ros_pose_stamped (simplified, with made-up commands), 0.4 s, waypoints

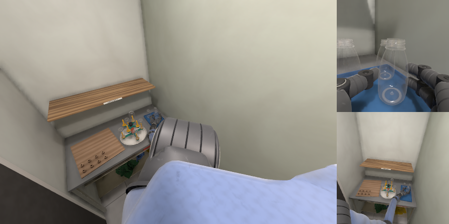R 468 -1123 842, 19 -98 -10, -98 -19 1, 49, tips 0 -36 176, 15 34 178, -15 36 178. Base. Head -77 38. Camera 73 -95 1759, 18 -76 -62, -97 -23 0
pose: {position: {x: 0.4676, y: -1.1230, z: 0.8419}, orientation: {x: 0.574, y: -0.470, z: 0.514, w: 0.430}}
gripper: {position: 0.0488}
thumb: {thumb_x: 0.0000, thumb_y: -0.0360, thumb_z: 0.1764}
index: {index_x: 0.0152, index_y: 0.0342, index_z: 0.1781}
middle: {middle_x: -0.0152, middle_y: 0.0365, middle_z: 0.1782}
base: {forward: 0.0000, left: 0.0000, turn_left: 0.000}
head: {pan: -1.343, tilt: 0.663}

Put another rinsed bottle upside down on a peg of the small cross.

pose: {position: {x: 0.4417, y: -1.0520, z: 0.8826}, orientation: {x: 0.674, y: -0.337, z: 0.351, w: 0.556}}
gripper: {position: 0.0338}
thumb: {thumb_x: 0.0000, thumb_y: -0.0280, thumb_z: 0.1748}
index: {index_x: 0.0152, index_y: 0.0277, index_z: 0.1770}
middle: {middle_x: -0.0152, middle_y: 0.0289, middle_z: 0.1771}
base: {forward: -0.0001, left: -0.0001, turn_left: 0.000}
head: {pan: -1.342, tilt: 0.663}
